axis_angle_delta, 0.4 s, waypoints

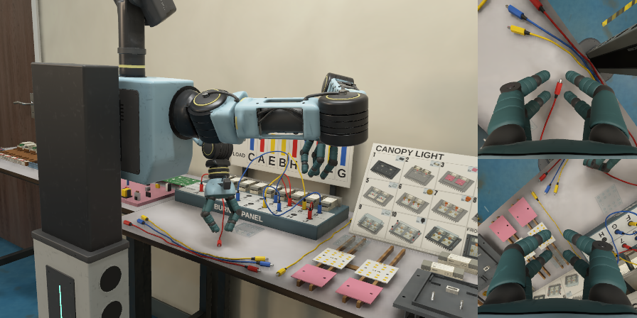R 357 -349 234, -17 13 -98, 57 82 0, 17, tips 19 -16 131, 19 16 131, -19 17 131, -19 -16 131. L 242 -139 60, -22 -27 -94, -78 62 0, 22, tips 19 19 131, 19 -18 131, -19 -19 131, -19 19 131. Base. Camera -661 -820 504, 80 56 -22, 58 -81 3

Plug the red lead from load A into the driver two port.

right position: 0.0 0.0 0.0; gripper: 1.6; middle: 0.0 0.0 0.0; ring: 0.0 0.0 0.1
left position: 1.5 1.5 -0.4; rotation: -0.78 0.63 0.01 27.5; gripper: 2.1; thumb: 0.0 -0.1 0.0; index: 0.0 0.0 0.0; middle: 0.0 0.1 0.0; ring: 0.0 -0.1 0.0
base: 0.0 0.0 0.0
